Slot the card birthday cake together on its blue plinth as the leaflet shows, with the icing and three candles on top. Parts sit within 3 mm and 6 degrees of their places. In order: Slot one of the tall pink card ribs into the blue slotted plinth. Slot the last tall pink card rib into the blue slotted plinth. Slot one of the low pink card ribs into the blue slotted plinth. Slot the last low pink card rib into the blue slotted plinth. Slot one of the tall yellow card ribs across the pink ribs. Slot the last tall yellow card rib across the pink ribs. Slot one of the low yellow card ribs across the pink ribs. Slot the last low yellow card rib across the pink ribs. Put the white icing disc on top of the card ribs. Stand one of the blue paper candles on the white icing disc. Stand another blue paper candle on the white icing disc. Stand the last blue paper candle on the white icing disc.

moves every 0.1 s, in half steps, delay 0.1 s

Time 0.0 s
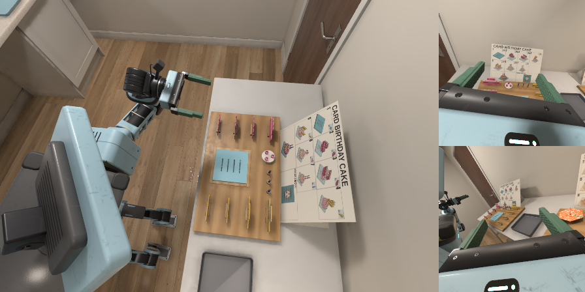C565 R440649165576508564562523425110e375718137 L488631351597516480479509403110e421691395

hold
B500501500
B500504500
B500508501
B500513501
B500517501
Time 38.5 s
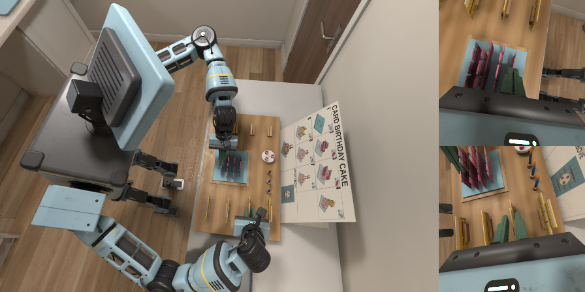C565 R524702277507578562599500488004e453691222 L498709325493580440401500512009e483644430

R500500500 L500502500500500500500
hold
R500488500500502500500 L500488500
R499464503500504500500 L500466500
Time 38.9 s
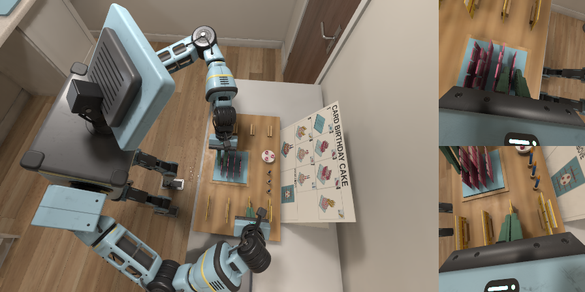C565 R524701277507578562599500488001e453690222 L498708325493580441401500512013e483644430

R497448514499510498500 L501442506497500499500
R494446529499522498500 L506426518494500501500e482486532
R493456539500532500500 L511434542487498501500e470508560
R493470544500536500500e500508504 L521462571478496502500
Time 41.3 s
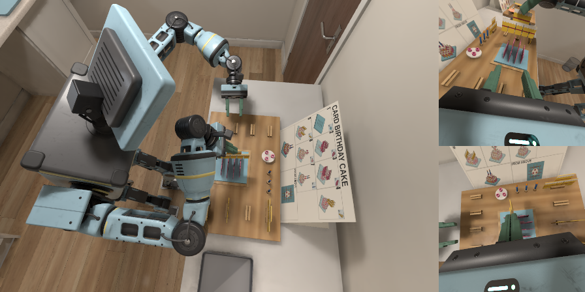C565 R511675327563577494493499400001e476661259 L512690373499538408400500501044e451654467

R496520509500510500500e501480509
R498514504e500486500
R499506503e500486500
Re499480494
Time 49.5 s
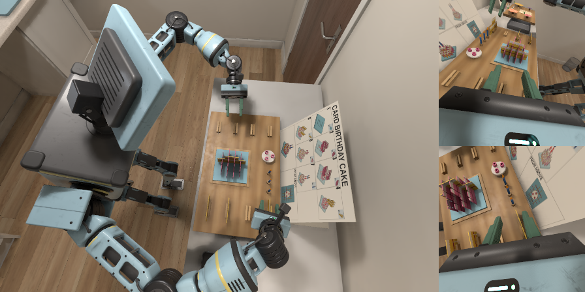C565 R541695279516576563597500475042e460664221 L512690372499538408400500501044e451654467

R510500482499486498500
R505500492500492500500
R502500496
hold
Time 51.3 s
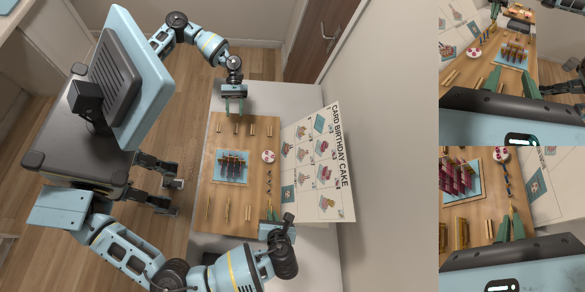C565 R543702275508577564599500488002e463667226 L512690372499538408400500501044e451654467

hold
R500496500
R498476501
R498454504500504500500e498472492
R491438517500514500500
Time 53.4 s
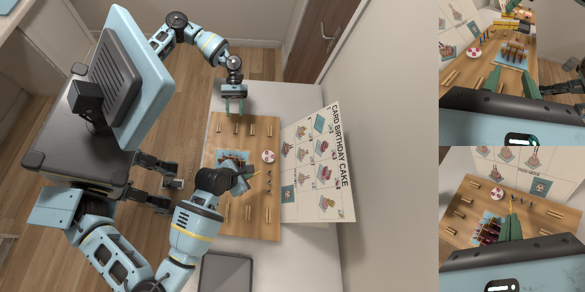C565 R523681306559576528543500410001e459646221 L512690372499538408400500501044e451654467

R470490539500538500500
R470490539500538500500e530464566
R470490539500538500500
R470490536500536500500
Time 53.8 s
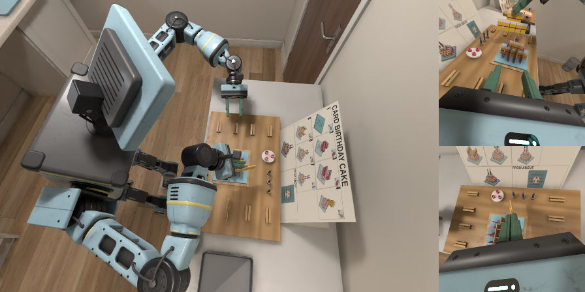C565 R515678315565575508513500401001e467638237 L512690372499538408400500501044e451653467

R471496533498534501500
R479502527500526500500
R487508517500518500500
R492508507500510500500
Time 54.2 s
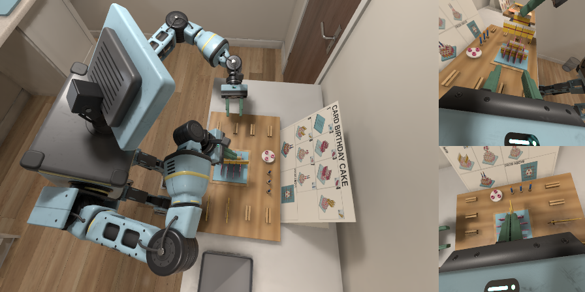C565 R510678322566575494491500400001e470636249 L512690373499538408400500501044e451653467

R497506502
hold
R499500503501500502500
hold
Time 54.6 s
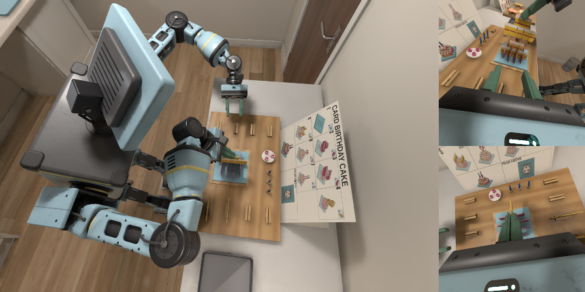C565 R509679322565575492488500401001e471636250 L512690372499538408400500501044e451653467

R500500500
hold
hold
hold
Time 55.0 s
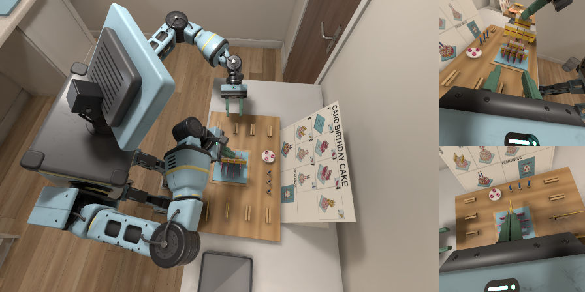C565 R509679322565576492488500401001e471636250 L512690372499538408400500501044e451653467

R500502500
R502506499499500498500
R502510499
R500512500
R500512500
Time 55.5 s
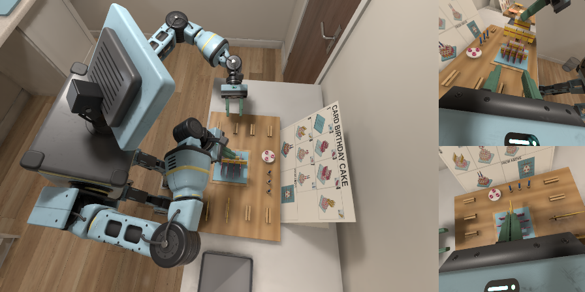C565 R510680322565575492488500401001e471637250 L512690372499538408400500501044e451653467

R500510500
R500510500
R500510500
R500512500
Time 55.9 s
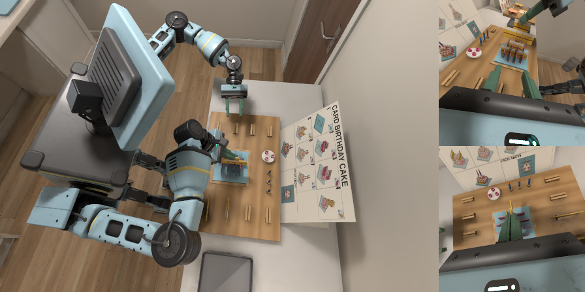C565 R510682322565575492488500401001e471638250 L512690372499538408400500501044e451653467

R500512500
R500512500
R500510500
R500510500
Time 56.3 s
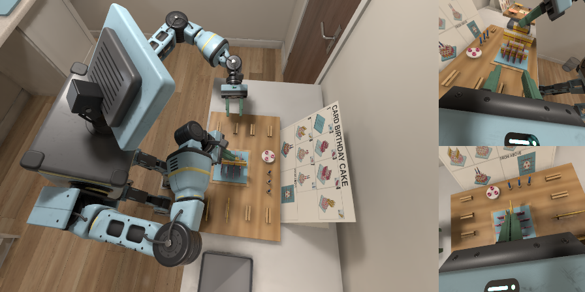C565 R509685322565575492488500401001e472640250 L512690372499538408400500501044e451653467

R500510500
R500510500
R500512500
R500512500
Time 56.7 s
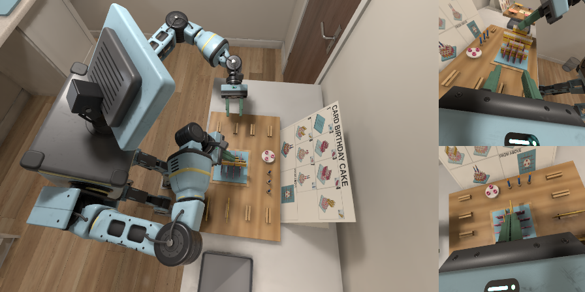C565 R509687322565575492488500401001e472641250 L512690372499538408400500501044e451653467

R500512500
R500510500
R500510500
R500510500
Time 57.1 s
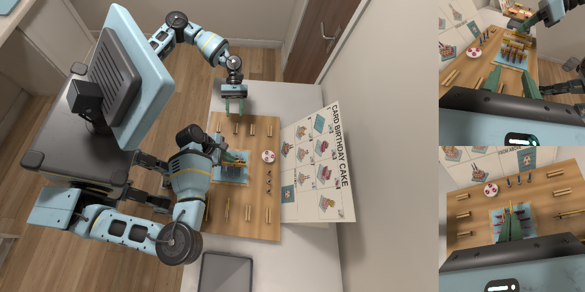C565 R509689322565575492488500401001e472642250 L512690372499538408400500501044e451653467

R500512500
R500512500
R500510500
R500510500
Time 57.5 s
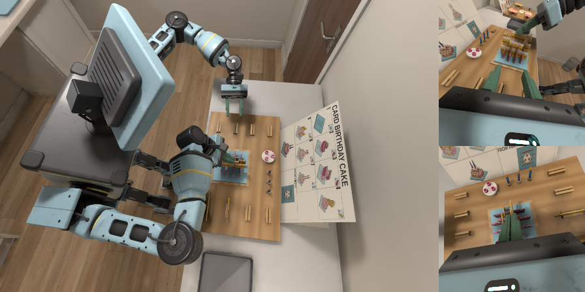C565 R509692322565575492488500401001e473644250 L512690372499538408400500501044e451653467

R500512500
R500512500
R500512500
R500510500
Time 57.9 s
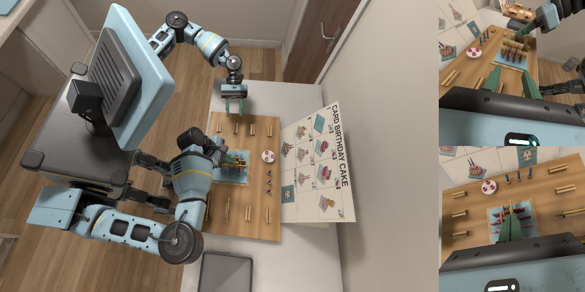C565 R509694322565575492488500401001e473645250 L512690372499538408400500501044e451653467

R502510499e500500500
R502510499e500500500
R502510499e500500500
R502512499
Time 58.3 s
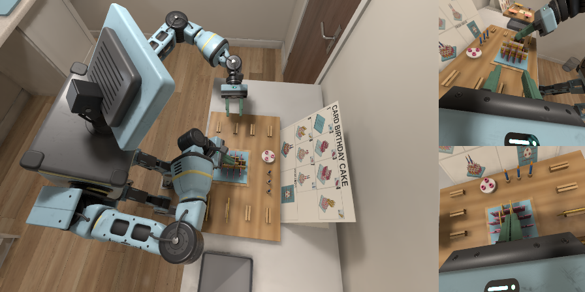C565 R509696322565575492488500401001e473645250 L512690372499538408400500501044e451653467

R500512500
R502512499
hold
hold
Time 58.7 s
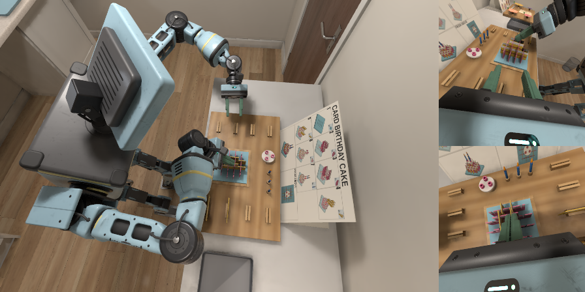C565 R509698322565575492488500401001e473646250 L512690372499538408400500501044e451653467

hold
hold
hold
R500500500
hold
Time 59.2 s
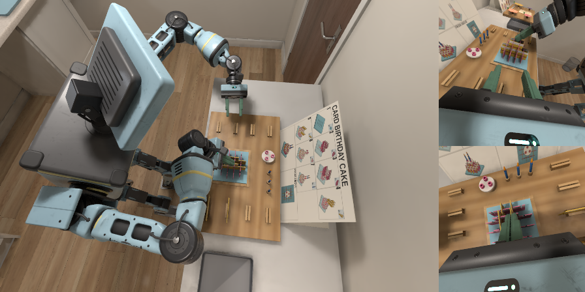C565 R509698322565575492488500401001e473646250 L512690372499538408400500501044e451653467

hold
hold
R502500499500500500512
hold
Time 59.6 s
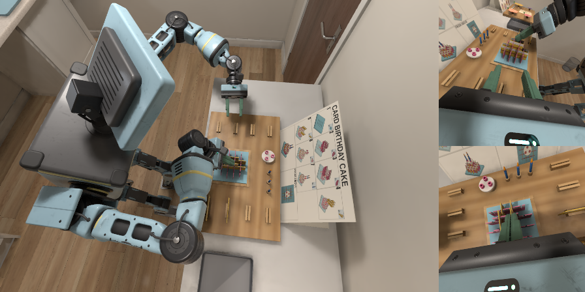C565 R509698322565575492488500401003e473646250 L512690372499538408400500501044e451653467

R500500500
hold
R500494500500498500500
R500476496498494501500
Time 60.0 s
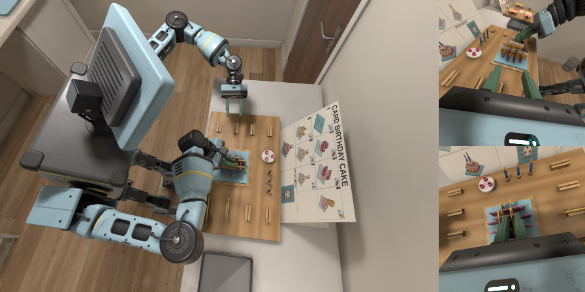C565 R509698322565575492488500401012e473646250 L512690372499538408400500501044e451653467

R498466489496490505500
R498476480493480509500
R498492473491472512500
R497504472490468515500
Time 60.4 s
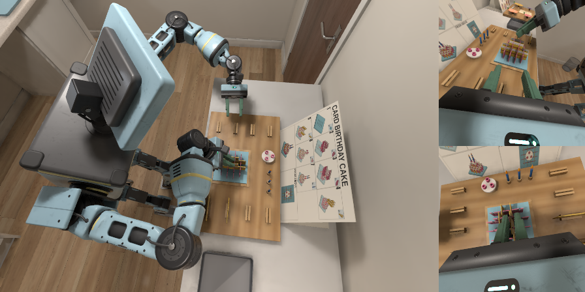C565 R509693320563577495496497400012e471643246 L512690373499538408400500501044e451653467

R497510472490468515500
R496512470489468513500
R496512470489468513503e479494457
R496512470489470513500e480496463
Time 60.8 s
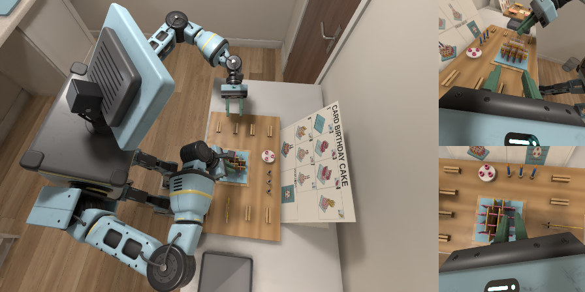C565 R509695314555583503521490403012e468644236 L512690372499538408400500501044e451653467

R495510468491470512500e479502461
R494510471492468514500
R495510468490468515506
R495510468489468513500
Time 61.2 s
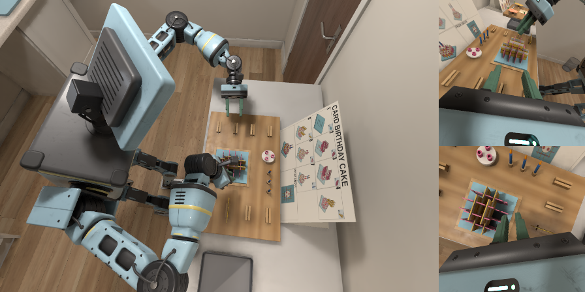C565 R508697307545589508544486411015e463644228 L512690372499538408400500501044e451653467

R495512468489468513503
R495512468489468513500
R495510468489468513504
R495510468489468513500
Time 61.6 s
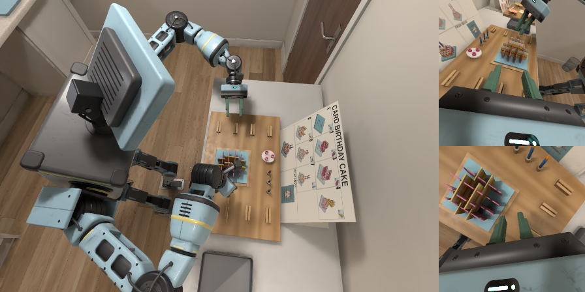C565 R507700300534593511565485425024e460645222 L512690372499538408400500501044e451653467

R495510468490468515503
R494512466490468515500e492500491
R494510466489470513504e493498492
R494510466489468513500e493496492
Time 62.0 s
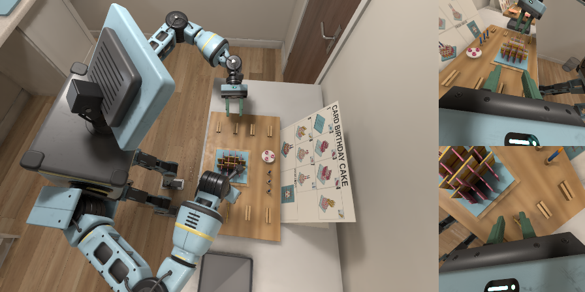C565 R505702292520597509584488446035e457646219 L512690372499538408400500501044e451653467

R494512466489468513503e498504497
R496510465489468513500e499504498
R497508467489470513504
R497506467491470512500
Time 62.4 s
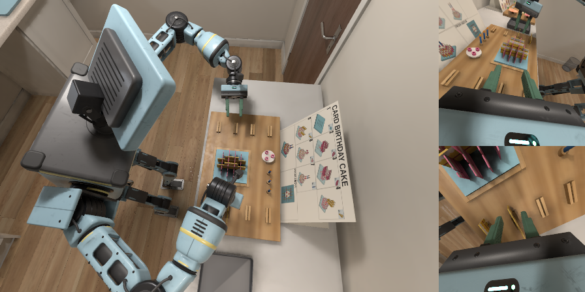C565 R504704285510599505594493466038e457646218 L512690372499538408400500501044e451654467

R494512471491474512500
R498506478493480509500
R499504487494486506500
R498502492
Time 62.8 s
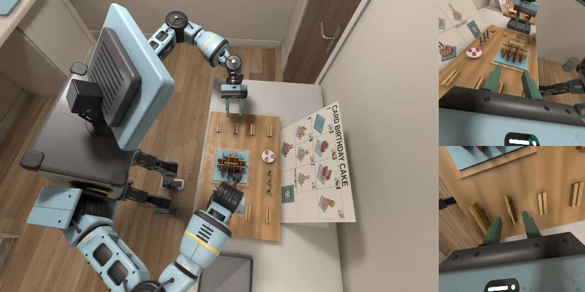C565 R504706279501600500599499486042e457647218 L512690372499538408400500501044e451653467

hold
R500500500500500500500
hold
R500500500
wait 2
R499514498500500500481
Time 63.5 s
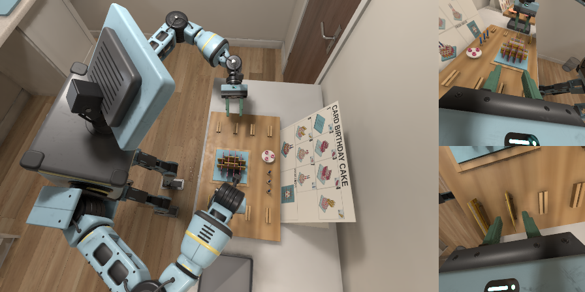C565 R504706278500600499599500488042e457647218 L512690372499538408400500501044e451653467

R499528498500498500471
R499536498
R500532500
R500522500
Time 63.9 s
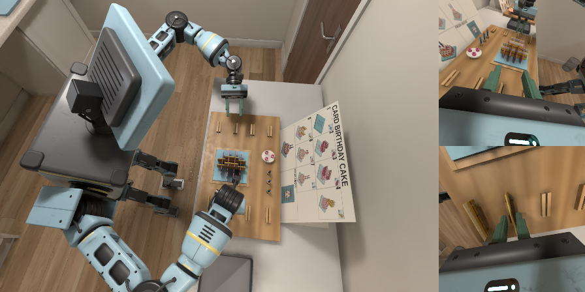C565 R503711278500600499599500489014e457649218 L512690372499538408400500501044e451653467

hold
R500500500
R500500500502500499486
hold
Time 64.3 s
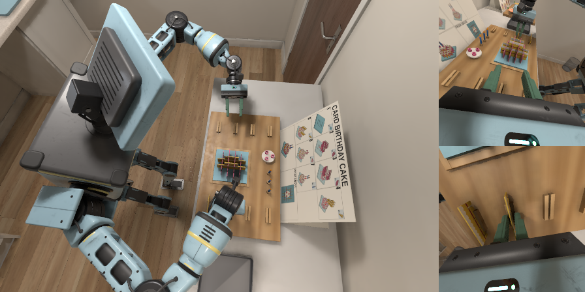C565 R503714278500600499599500489013e457651218 L512690372499538408400500501044e451653467

hold
hold
R500496500
R501476502500502500500
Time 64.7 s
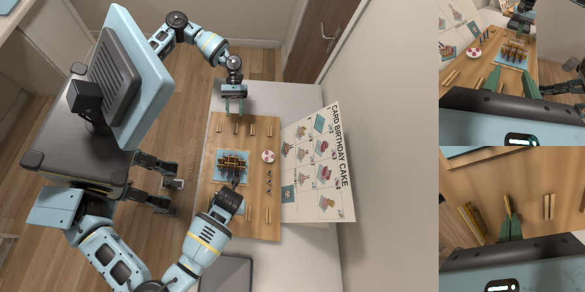C565 R503714278500600500599500488001e457651217 L512690372499538408400500501044e451653467

R501454506500506500500
R501444521500516500500
R502446534498526501500e516464528
R505460544498534501500
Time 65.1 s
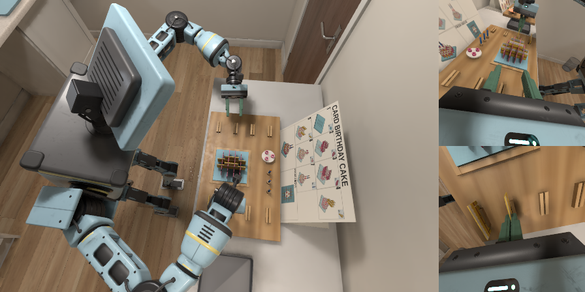C565 R503706280500600500598500483001e457647218 L512690372499538408400500501044e451653467

R506474545500536500500
R506482545500536500500
R504480546500536500500
R504480546500536500500
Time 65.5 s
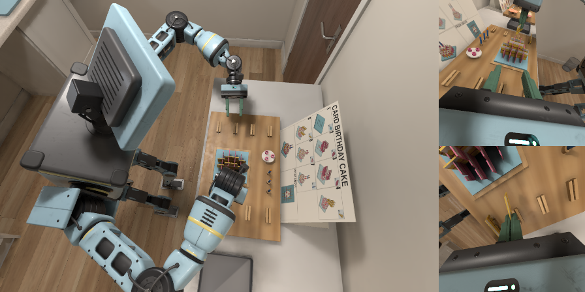C565 R505699289500600499591500458001e462642226 L512690372499538408400500501044e451653467

R506482545500536500500
R506484545500536500500
R504482546500536500500
R506480545502536499500
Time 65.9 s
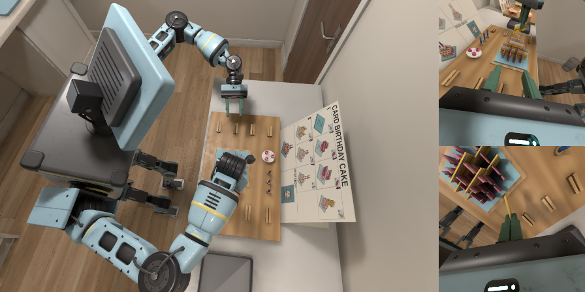C565 R506695299500600499576500435001e466639234 L512690372499538408400500501044e451653467

R506480545502534499500
R504482546500536500500
R504482546500536500500
R506482545500536500500
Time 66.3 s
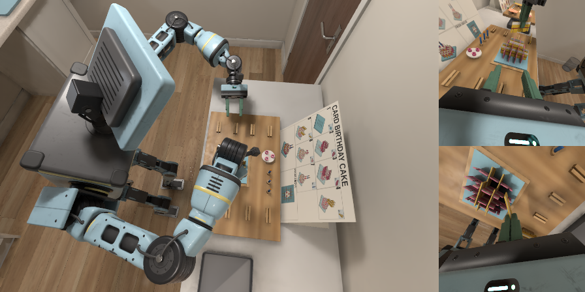C565 R507691309500600500556500417001e469636243 L512690372499538408400500501044e451653467

R506480545500536500500
R504480546500536500500
R504482546500536500500e504478546
R506482545500536500500
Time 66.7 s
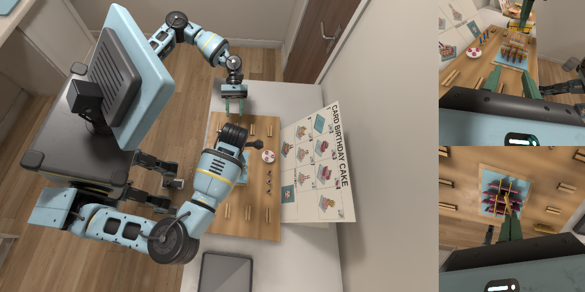C565 R508687319500600500531500405001e470633252 L512690372499538408400500501044e451653467

R506482545502536499500
R506484545500536500500
R506492545500534500500
R504524537500528500500
